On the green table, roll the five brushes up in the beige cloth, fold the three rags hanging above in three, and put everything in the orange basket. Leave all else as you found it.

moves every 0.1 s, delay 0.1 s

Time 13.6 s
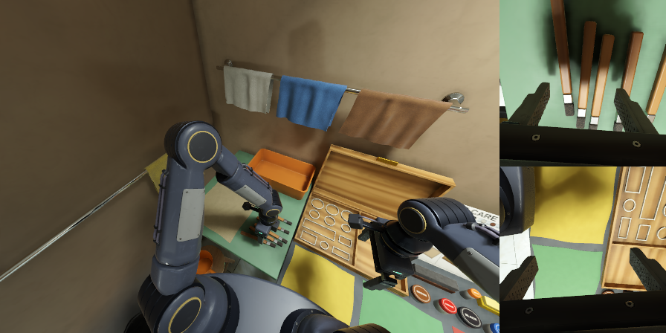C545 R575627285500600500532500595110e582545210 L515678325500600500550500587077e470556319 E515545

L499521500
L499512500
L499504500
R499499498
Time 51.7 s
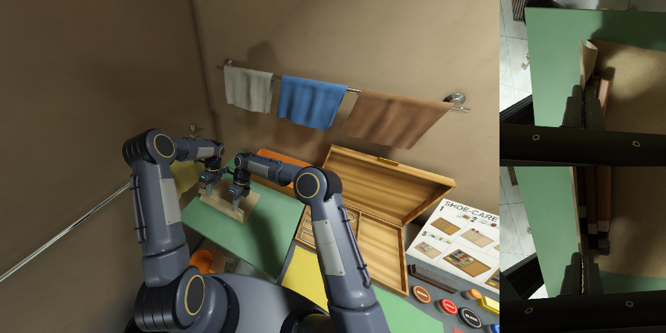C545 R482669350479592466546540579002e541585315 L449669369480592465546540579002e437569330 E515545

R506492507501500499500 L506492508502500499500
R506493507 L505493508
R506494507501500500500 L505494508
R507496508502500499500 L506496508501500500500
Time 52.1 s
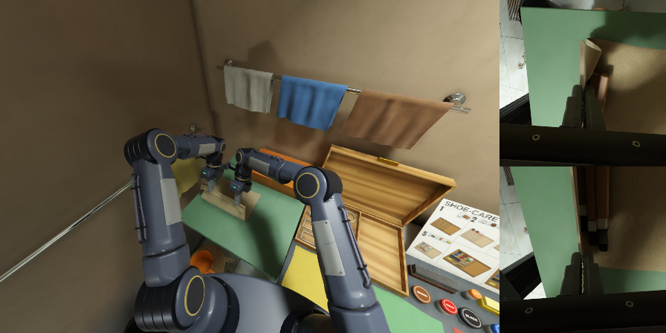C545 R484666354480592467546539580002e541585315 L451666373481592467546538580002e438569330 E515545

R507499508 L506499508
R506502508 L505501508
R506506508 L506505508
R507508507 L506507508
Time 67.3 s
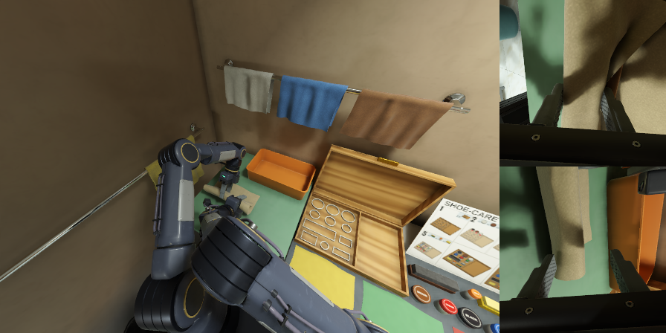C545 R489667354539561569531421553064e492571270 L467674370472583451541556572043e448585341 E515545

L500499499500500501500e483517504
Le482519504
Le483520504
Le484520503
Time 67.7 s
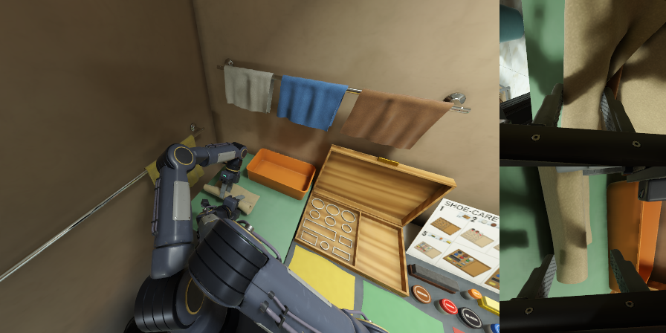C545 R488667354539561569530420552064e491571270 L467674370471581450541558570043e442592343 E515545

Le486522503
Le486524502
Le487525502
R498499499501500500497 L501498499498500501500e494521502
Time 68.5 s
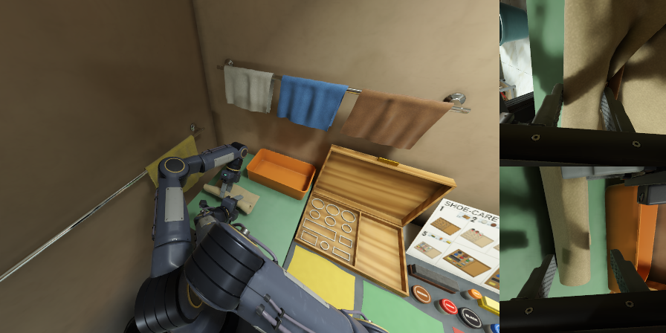C545 R486667354540559571530419550062e489573269 L467673370469579446539562568043e435606345 E515545

Re518496526
R501500499e519497526
R500499499501500500500e519498525 L500499499499500500500
R498499498502500499500e511503517 L500499499498500501500
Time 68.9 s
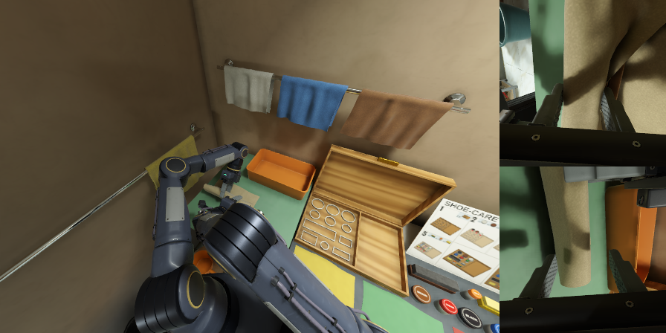C545 R486667354540558570529419550061e496571278 L467673369469578446539562568043e435607345 E515545

R495499497502500499500e502505508 L501498499496500502500
R495499496502500499500e498504503 L501498498496500502500
hold
hold
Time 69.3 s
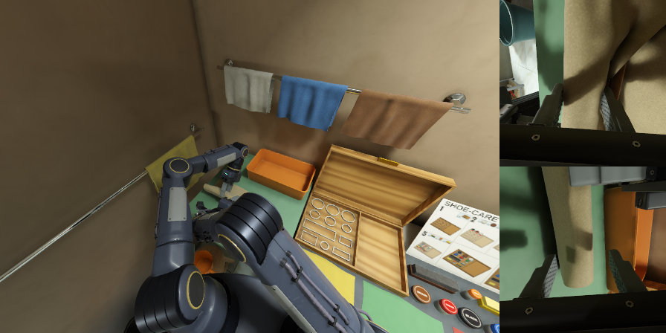C545 R484667353541556572528417548061e499572282 L467673369467575443538566565043e438608346 E515545

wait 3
R501499499
hold
hold
R509492491498500502497 L501499500503500499500
R518485483495500503500 L502499501506500497500e495488497
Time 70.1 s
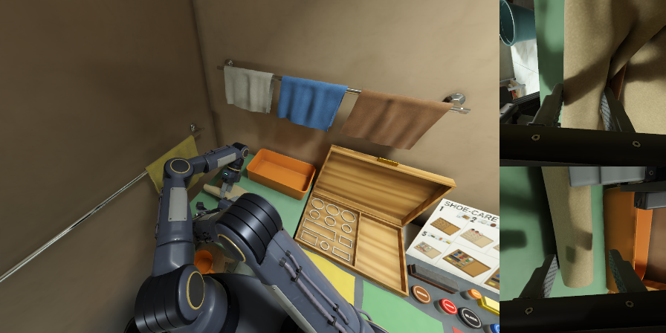C545 R484667353541556572528417548061e499572282 L467674369467575442538566565043e438608346 E515545

R520484482494500504500 L502499500508500496500
R518488487493500504496 L502500500508500495500e491485495
R515492492491500505500 L501502502509500494500e491482494
R513494496489500506495 L502502502511500494500e489479492
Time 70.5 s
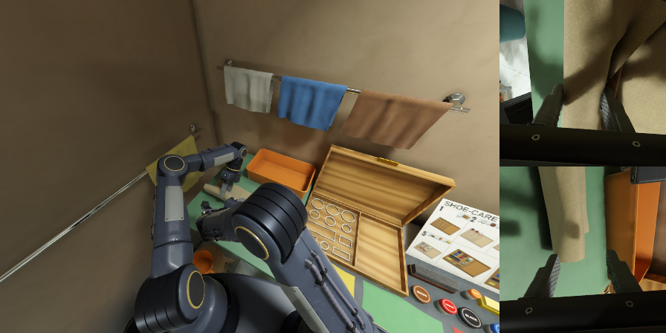C545 R491661348538564567532423555054e508562281 L468674370471582450541557571043e434603344 E515545

R513496501488500507500 L503502501512500493500
R513497505487500507500 L502502501512500493500
R514498509487500507500 L502503502512499493500
R514498511487500508495 L502503503512500493500
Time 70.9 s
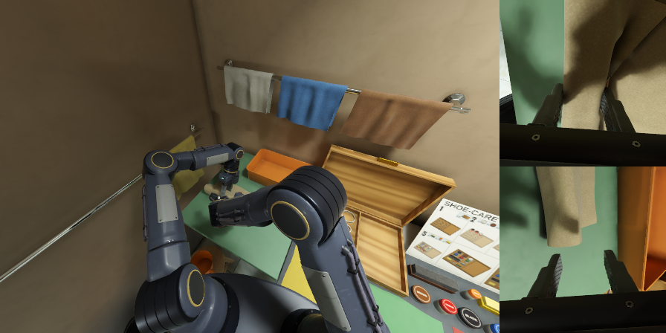C545 R496660348531577555539437567049e522556285 L468675371479591465546541579043e428595340 E515545

R512499513487500508500 L503503502511500493500
R511500515487500508496 L502503502511500493500
R510502518487500508500 L502504501510500494500
R509505521487500508496 L501504501508500496500
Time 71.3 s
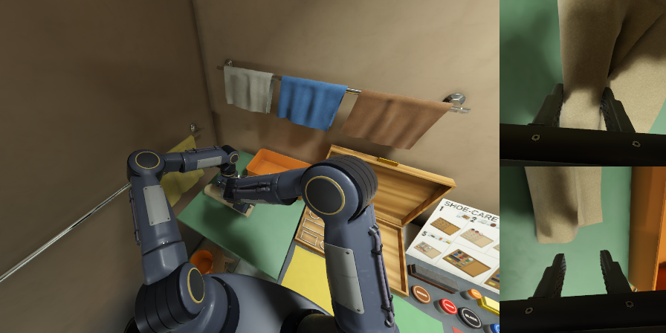C545 R501660354521590539545456578040e536557293 L469677373489598481549522584043e421591336 E515545

R508510524487500507500 L501504500507500496500
R507513527486500508495 L501505500507500496500
R504514524486500508500 L501505500507500496497
R503513520488500508500 L501504500506500496500
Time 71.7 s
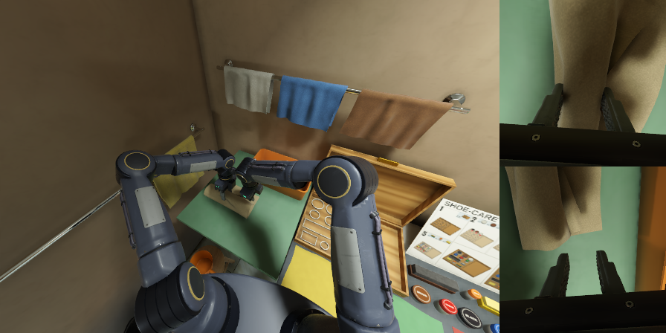C545 R504664364511597520549477584031e546567304 L469679373495600492550509586043e416590333 E515545

R501512514492499505500 L501503499504500497500
R500511511496499503500 L501503499502500499500
R498511509498500501500 L501503499501500500500
R498511509499500501497 L501503499501500500500
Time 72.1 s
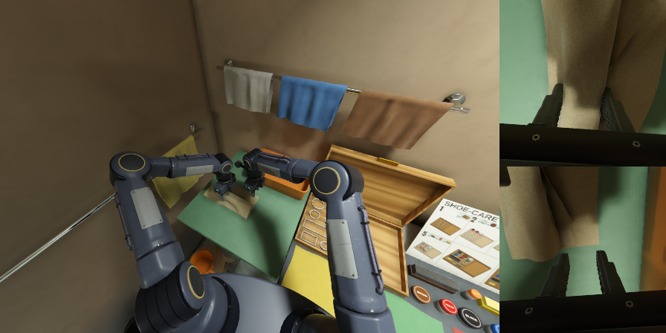C545 R505669371503600506550493587031e549578312 L470682373499600498550502587043e414589331 E515545

R498511508499500501500 L500503499
R498511507498500502500 L500503499501500499500
R497511506 L500503499
R497512505498500501500 L500504498501500500500
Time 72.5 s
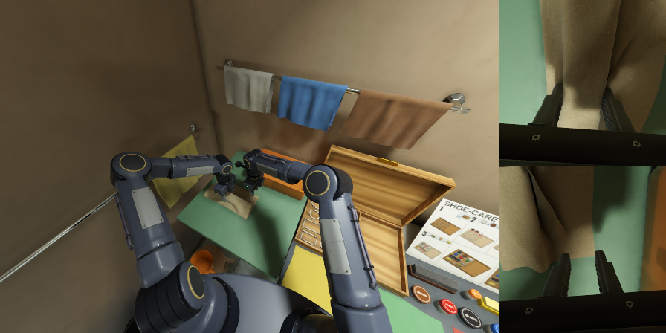C545 R504674375501600503550496587028e547585316 L470683374500600499550501586043e414590331 E515545

R496512503498500501500 L500506499501500500497
R496511502498500501500
R498506502 L500507500501500499500
hold
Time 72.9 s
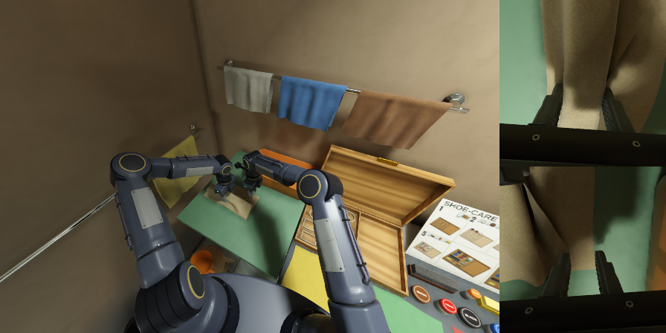C545 R502680378500600500550500587028e544592318 L470683374500600499550501586043e414590332 E515545

hold
hold
hold
hold
R505491495502500504505 L500505500
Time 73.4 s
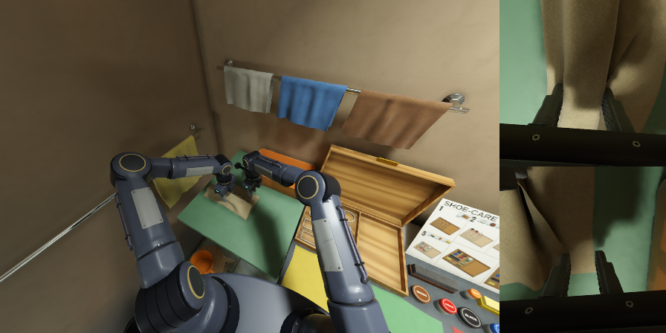C545 R502680378500600500550500587028e544593319 L470683374500600499550501586043e414590332 E515545

R510482491504500507511 L500503500
R514481488505500508500 L501502500
R512487485505500509521 L501500500
R511494481506500512500
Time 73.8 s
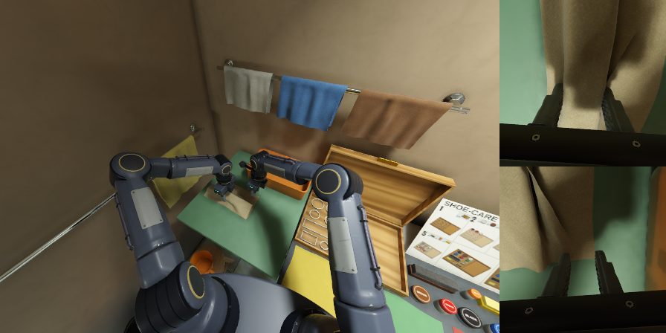C545 R505675374491599506550500587034e553584315 L470683374500600500550500586043e414590331 E515545

R511498478508500514519 L500500499
R511501475509500515500 L500500499501500500497
R509503473509500515510
R506505473508500515500
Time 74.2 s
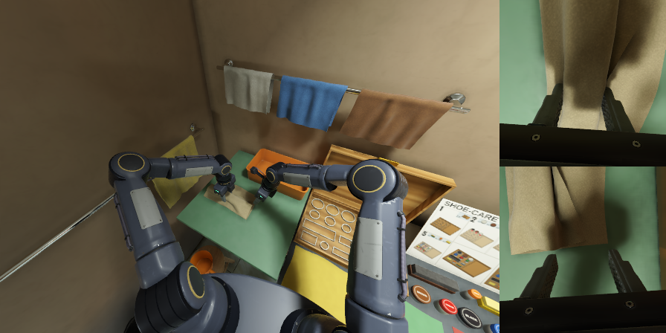C545 R510674365471594517550499587067e569575309 L470683374500600500550500586043e413589331 E515545

R502505476508500515503
R499506480508500515500
R497506484508500514503
R496508485508500514500
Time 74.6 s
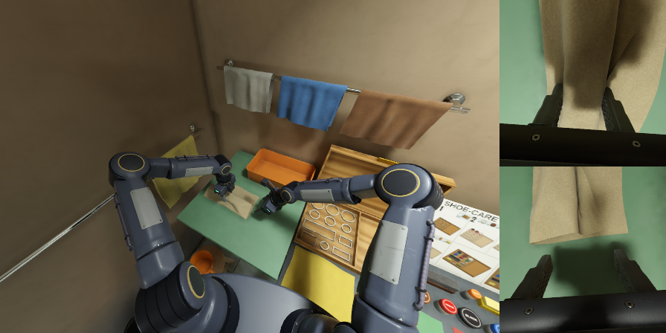C545 R510677356452583528550500586076e582574304 L469683374500600500550500586043e413589331 E515545

R495508486508500514504
R495510487508500514500
R495509490508499513500
R497506494505500508500
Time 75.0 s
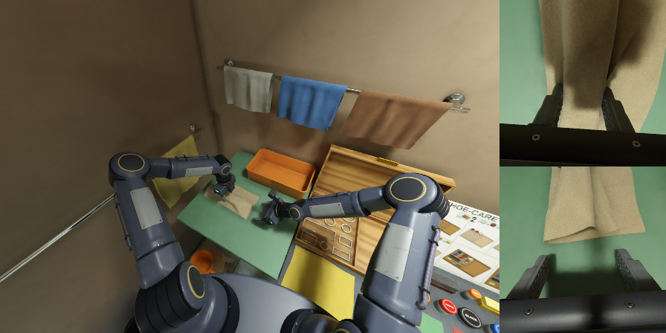C545 R508681351437568537550500587080e592582304 L469683374500600500550500586043e413589331 E515545

R499502497502500503500
hold
hold
R500499499
